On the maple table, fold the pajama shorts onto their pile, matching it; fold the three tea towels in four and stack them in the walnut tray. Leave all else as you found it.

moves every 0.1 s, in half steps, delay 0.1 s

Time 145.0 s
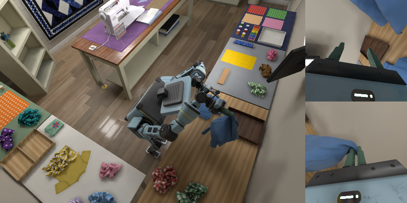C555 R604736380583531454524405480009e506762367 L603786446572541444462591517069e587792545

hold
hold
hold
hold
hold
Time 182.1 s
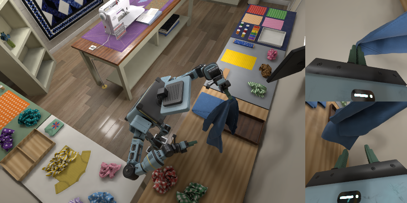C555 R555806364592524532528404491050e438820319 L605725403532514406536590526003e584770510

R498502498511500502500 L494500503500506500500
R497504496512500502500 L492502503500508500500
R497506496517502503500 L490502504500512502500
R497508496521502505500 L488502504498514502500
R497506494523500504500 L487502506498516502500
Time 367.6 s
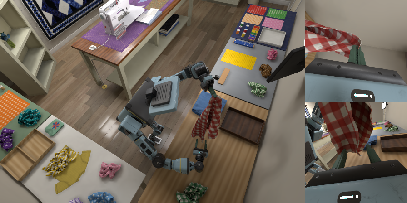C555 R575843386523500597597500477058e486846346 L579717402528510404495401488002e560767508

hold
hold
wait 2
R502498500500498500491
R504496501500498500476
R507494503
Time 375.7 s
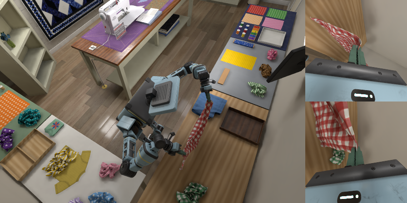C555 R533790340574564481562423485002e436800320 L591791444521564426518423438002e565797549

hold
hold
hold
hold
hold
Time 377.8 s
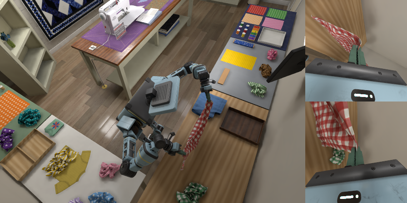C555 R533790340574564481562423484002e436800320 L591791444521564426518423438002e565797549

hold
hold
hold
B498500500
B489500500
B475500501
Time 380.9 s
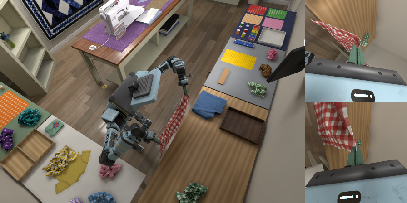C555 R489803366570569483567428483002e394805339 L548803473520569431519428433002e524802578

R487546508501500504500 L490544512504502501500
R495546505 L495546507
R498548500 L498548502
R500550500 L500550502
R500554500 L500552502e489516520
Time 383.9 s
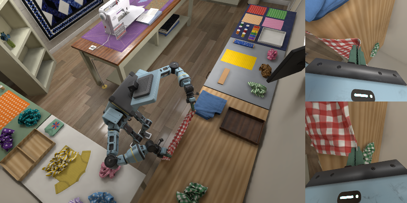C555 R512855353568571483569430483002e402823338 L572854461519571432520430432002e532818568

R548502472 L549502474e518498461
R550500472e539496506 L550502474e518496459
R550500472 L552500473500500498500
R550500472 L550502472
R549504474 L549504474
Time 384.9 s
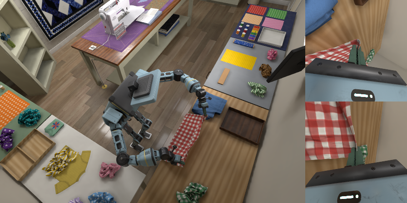C555 R537856340568571483569430483002e422824342 L596854448519571432519429432002e539820546

R524500486 L526500488
R517500489 L519498491
R511500494 L511500494
L504500497
R502500500
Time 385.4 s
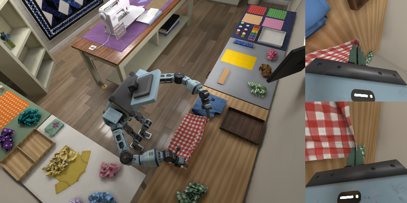C555 R543856336569571483569429483002e428824344 L602855444519571432519429432002e540821539

hold
hold
hold
hold
hold
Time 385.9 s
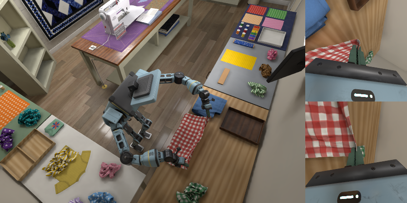C555 R543856336569571483569429483002e428824344 L602855444519571432519429432002e540821539

hold
hold
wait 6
R505500495 L508500497
R515500490 L517500493
R526498486 L526500488e503494465
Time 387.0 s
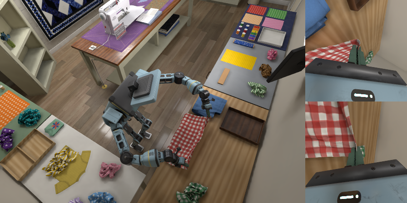C555 R543856336568571483569429483002e428824345 L603855444520571432519429432002e540821538

R531500481 L534500484e502494451
R535500476 L538500482e501494441
R533500477 L538502482
R526500484 L530500487
R518498489 L521498491
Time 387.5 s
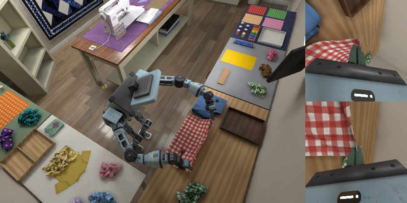C555 R552856330568571483569429483002e438824349 L612855440519571432519429432002e540820522

R509498494
hold
R500500500
hold
hold
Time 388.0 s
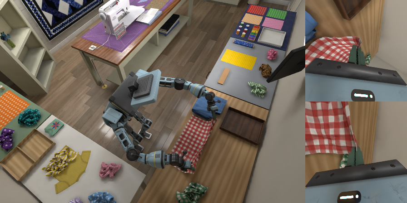C555 R554856329569571483569429483002e439824350 L614855439519571432519429432002e539820519

hold
hold
hold
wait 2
R494500503 L497500505
R485500506 L489500508
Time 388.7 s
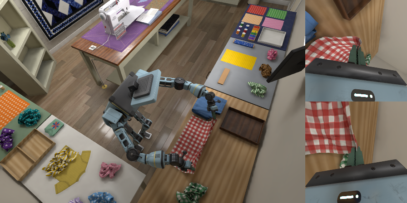C555 R554856329569571483569429483002e439824350 L614855439519571432519429432002e539820519

R474502512 L478502514
R464504518 L471504519
R457504523e454498477 L465504524
R455506525e450494478 L460506527
R455506523e454500481 L459506525
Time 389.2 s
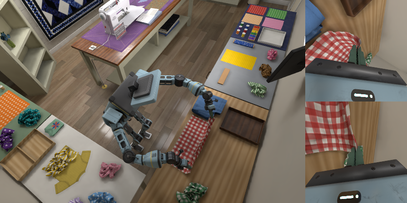C555 R545856334569571482569429483002e428824345 L607855444520571432519429432002e540821536

R455508523 L459508525
R455510523 L459512523
R453516524 L459518525
R451522526 L457522525
R448528529 L455526525
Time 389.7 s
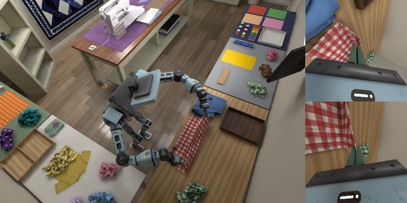C555 R533860340569571483569429483002e416826341 L596859450520571432519429432002e538822550

R448530529 L453530526
R450530526 L455530525e487504543
R453530526 L459528523e488502536
R459528523 L467526519e489504530
R472520517 L474522516e493504519
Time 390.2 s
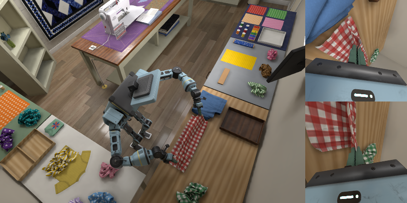C555 R520867347569571483569429483002e407828339 L586866456520571432519429432002e535823560

R483514509 L483514511e494500515
R492508503
R496502501 L498502500
hold
hold
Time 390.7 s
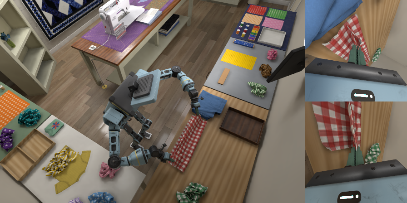C555 R516870350569571483569429483002e403829339 L582869459520571432519429432002e534824563

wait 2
R500502500 L500502500
R493510505 L492510503500498500500
R485520508 L485520508500494502500
R476532512 L476530516502490502500
R470540517 L473538519502488500500
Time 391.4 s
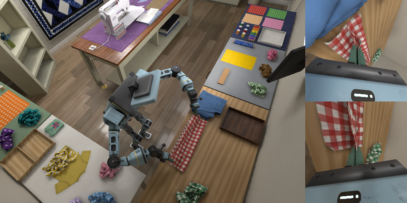C555 R514873351568571483569429483002e402830339 L580872460521571433522430432002e533824565

R470542517 L472542515502488500500
R478538514 L476540512500488502500
R485534508 L485534508502490502500
R491530506e494504501 L491530506502492502500
R494526503e498502500 L494526503502494500500
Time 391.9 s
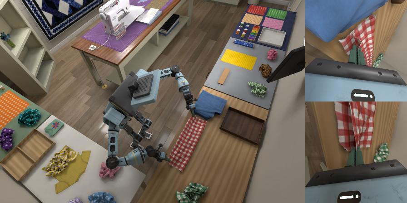C555 R507884354569571483569429483002e397833339 L574883464528572437530431434002e531828569

R496526501 L494524503502494500500
R496524503 L496522503500494502500
R498520502 L498518500500496502500
R498514500 L498516500
R498510500 L498510500502498500500
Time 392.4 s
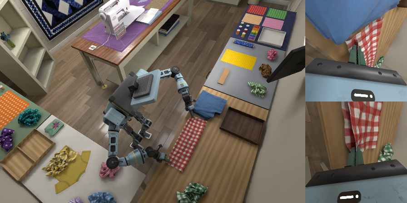C555 R507889355569571483569429483002e397835340 L573888464530573439533432435002e531830568

hold
hold
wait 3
L502502500
R502500500 L504502499
L504500499
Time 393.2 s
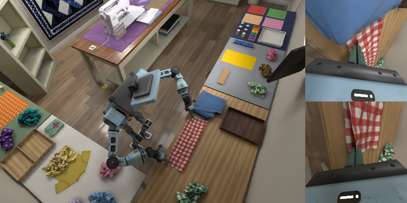C555 R506890355568571483569429483002e397836340 L573889464531573439533432435002e531830568

R502498500 L504500499
L504498499
R502498498 L504498499
R500498498502500500510 L504496499500500500510
R500498500502500500504 L502498500500500500504
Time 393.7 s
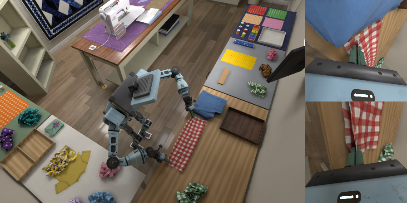C555 R507890354569571483569429483006e397835340 L574889464531574440533432434005e531830568

R500498500500500500504 L500498500500500500505
L500496500
R500498500500500500514 L500496500500500500509
R500496500 L500496500e500492502
R500496500500500500506 L500498500500500500507e500492502
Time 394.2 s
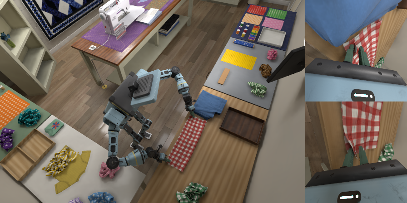C555 R507889354569571483569429483017e397835340 L574888464531574440533432434017e531830568

R500496500 L500496500
R500498500500500500503
R500496500 L500496500
R500496500 L500496500
R498496500 L498494502
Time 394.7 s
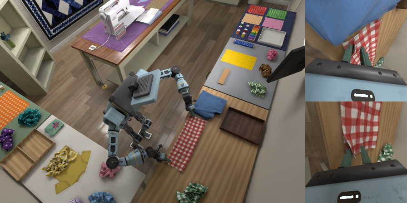C555 R507888354569571483569429483026e397835340 L574887464531574440533432434024e531829568

R494496501 L497496505500500500503
R490494502 L495496507
R486494502 L491494507
R482496503 L489494510
R481496505 L488494512
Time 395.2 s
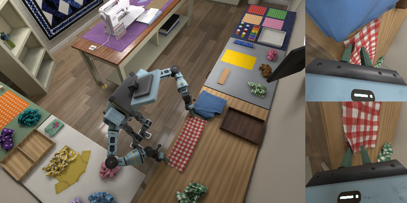C555 R504887355569571483569429483026e394834339 L572885466531573440533432434027e530828570

R480494503 L486494514
R481492505 L486494514
R481494505 L484494515
R481494505 L484494515
R483492505 L484492513
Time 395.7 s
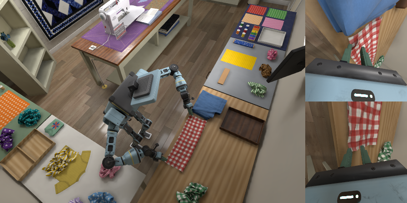C555 R498885356569571483569429482026e389832339 L568884470531573440533432434027e527827575

R485492506 L485492510
R489490506498498502500 L485490506
R491488507498498502503 L483488507
R493484509499498504500 L483486505502502500500
R492482513497496507500 L480482501506504499504
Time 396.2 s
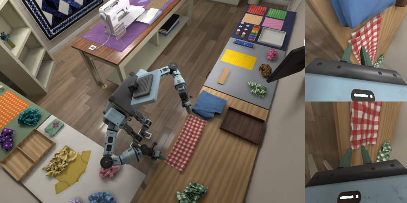C555 R496883358568571483570430484029e387831339 L564881472531574440533432434027e526826577

R495480517497494509500 L480480499506506499500
R495480517498492511504 L477478498508506499503
R497478519496490513500 L477478496508506499500
R497476521496490513503 L477476494510508498503e507482493
R500478522496490513500 L475480494510510498500
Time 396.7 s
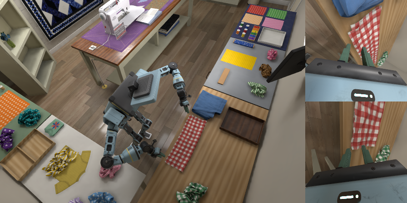C555 R494877363562577486577437491036e389828339 L558875471529577443529436428037e526824578

R500478522494488515503 L472478492510510498503
R502480524495488517500 L472480490510510498500
R502482524497488517503 L472482490512510496503
R504484524496486515500e534484499 L472484490512510496500
R504486524496486515503 L472486488510510498500
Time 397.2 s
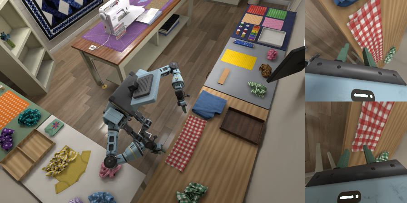C555 R495871370551585489586449504042e398825338 L550870469525582449519444419043e529820574

R506492523496486515500 L472490490510510498500
R508496523496486515500 L470496491510510498505
R510500525497486517500 L468500487512512496500
R512502526497484517505 L465500485512512496500
R517502530499480516500 L462502480511514494500e517490465
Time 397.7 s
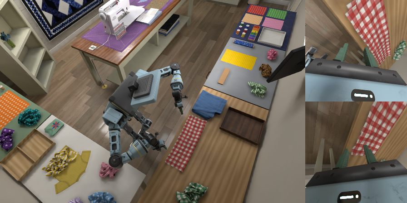C555 R497870376539592492591463518050e410823339 L542868466523587455509452413048e532819567

R518502536499478518500 L458504476513516494505e519486456
R521504541497476519500 L453504473515516494500
R525504543497474521505 L449504470515516494503
R527504544499474520500 L446504468515518494500
R530504548499472520503 L446504466517520493503
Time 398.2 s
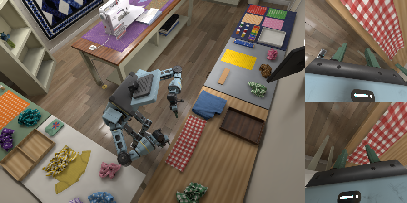C555 R502870386524597498590478537055e423822342 L530869459522590463494463407056e537817556

R530504550501470522500 L444504464517522493500
R530502550503470522500 L443504462517522495500e510482411
R530502550503470520500 L443506462517520495500e506480408
R530502548503470520505 L445504460517520493505
R530504546505470519500 L446504464515520496500
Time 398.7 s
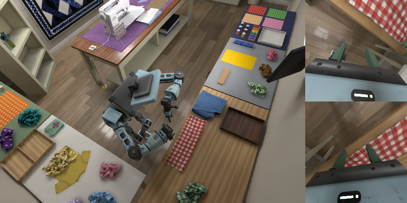C555 R510871400505600504579494561063e442821352 L515870449522594474474480406063e540813534

R530502546507472517500 L450504463515520496500
R527502544506474515500 L452504465514520496500
R527502540506476513503 L454504467514518498503
R524502537508478513500 L459502472512516498500
R521502533508480511500 L463502473510514498500e483490444
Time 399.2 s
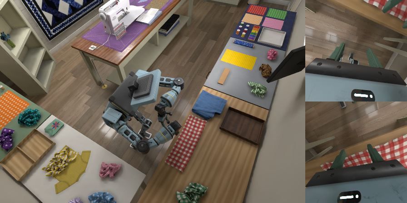C555 R518872411488599509562501578066e457822365 L502871440521596483457494410067e537811511

R519502527506484509500 L470502478508512499500e485490456
R516500522503488508500 L475502482508510499500
R510500515503492504500 L484500488506506499500
R506502509502494502500 L491502491502504500500
L495500497
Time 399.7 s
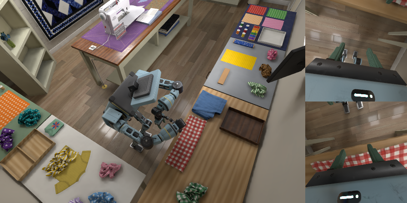C555 R522872417479597511552501585066e465822374 L495872435521597488449501414067e534810500

hold
hold
hold
B501500500
B508500500
B520500500
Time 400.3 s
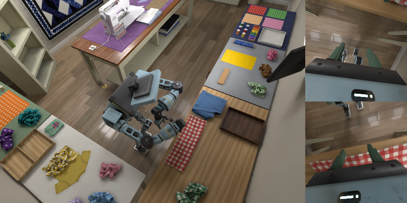C555 R522871417479597511551501586066e466822374 L495872434521597488449501414067e534810499

B535500500
R508504497 B547500500
B556500501
B560500501
B561499500
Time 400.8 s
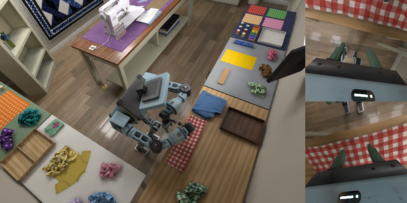C555 R545872405479597511551501586066e488822362 L518872422521597488449501414067e556810487

B557499500
B550500500
B539500500
B526500500
B512500500
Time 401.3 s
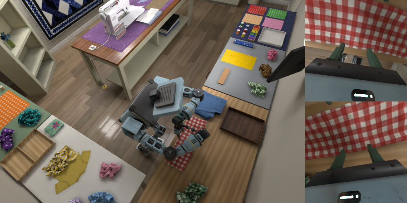C555 R566872393479597512551501586066e508822351 L539872410521597488449500414067e576810476

L494498501
hold
hold
hold
hold
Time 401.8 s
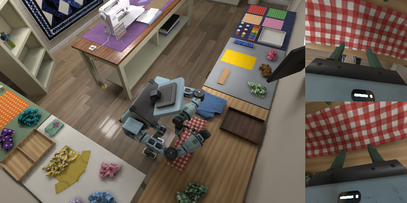C555 R567872393479597512551501586066e510822350 L540872410521597488449500414067e578810474

hold
hold
R498508500 L500506500
R498516502 L500516500
R498528502 L500526500
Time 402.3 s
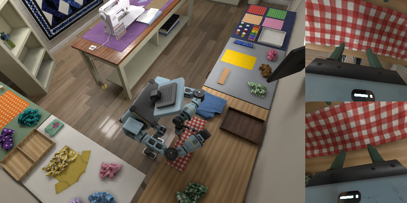C555 R567873393479597512551501586066e510823350 L540873410521597488449501414067e578811474

R496538503 L500534500
R494546503 L500542502
R497548505 L500544502
R497546505 L500542502
R497542505 L500538500
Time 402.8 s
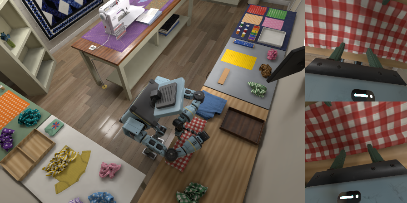C555 R566885394479597511551501586066e510829350 L540884410521597488449501414067e578817474

R496530503 L500530500
R498520500 L500520500
R500510500 Le497500496
L500502500
hold
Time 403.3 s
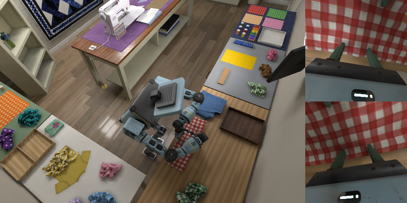C555 R566890394479597511551501586066e509832350 L540889410521597488449501414067e578820473

hold
R500504500 L500504500
R500510500 L500508500
R500512500 L500510500
R500510500 L500510500
R500506500
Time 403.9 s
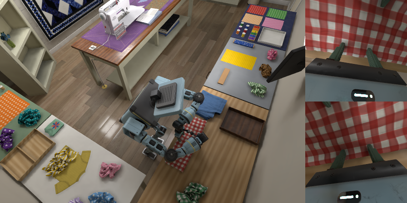C555 R566892394479597511551501586066e509833351 L540890410521597488449501414067e578821473

L500502500
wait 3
R498504500 L500502500
L500504500
R500506500 L500506500
R500508500
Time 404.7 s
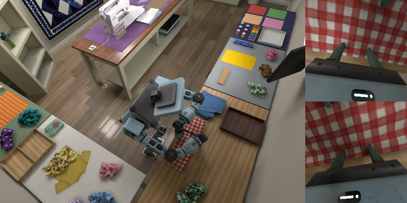C555 R566892394479597511551501586066e509833351 L540891410521597488449501414067e578821473

hold
L500506500
hold
hold
R500510500
L500508500
R500512500
L500510500
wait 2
R500512500500500502490 L500510500502500500490
R500512500500500502490 L500510500502500500490
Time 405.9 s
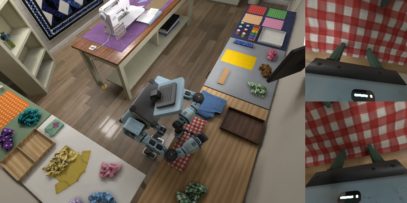C555 R566892394479597511551501586065e509833351 L540891410522597488449501414067e578822473

hold
hold
R498512498500500500490 L502510502500500502490
R498512498500500500490 L502508502500500502490
L502508502502500500500
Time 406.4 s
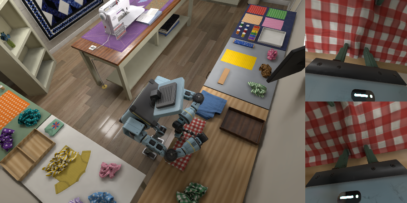C555 R566892394479597512551500586047e509833351 L540891410521597487449500414047e578822473

R500512500500502502503 L502508502502500500503
R500512500500502502490 L502508502502500500490
R498512498500500500490 L502508502500500500490
hold
hold
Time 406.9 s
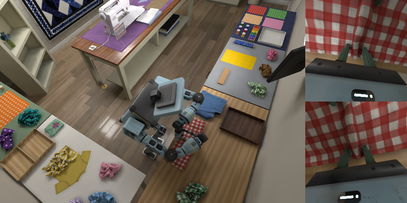C555 R566892394480597512551500586040e509833351 L540891410521597488449500414040e578822473

R498512498500500502490 L502508500502500500490
R498512498500500502490 L502508500502500500490
R498512498500500502490 L502508500500500500490
hold
R500512500500500500490 L502508502502500500490
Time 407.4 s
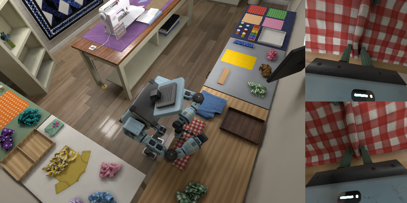C555 R565892394479597512551500586030e509833351 L540891410522597488449500414029e578822473

R500510500500500500490 L502508502502500500490
R500510500500500502503 L502508500500500500503
hold
R498510498500500500490 L502508502500500502490
R498510498 L502508502502500502490
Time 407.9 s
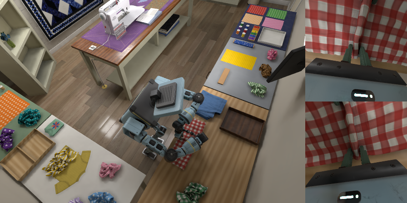C555 R566892394479597512551501586023e509833351 L540891410522597488449500414023e578822473

hold
hold
R500510500500500502493 L500506500500500500493
R500510500500500502493 L500506500500500500493
L500506500500500500493
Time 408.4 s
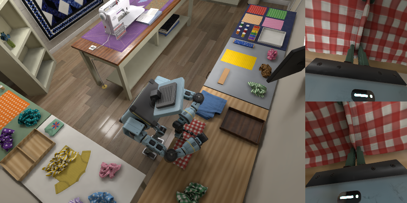C555 R565892394479597512551501586007e509833351 L540891410521597488449501414010e578822473

L500508498500500500495
L500508498500500500495
L500508500500500502495
R500510500500500500500
hold
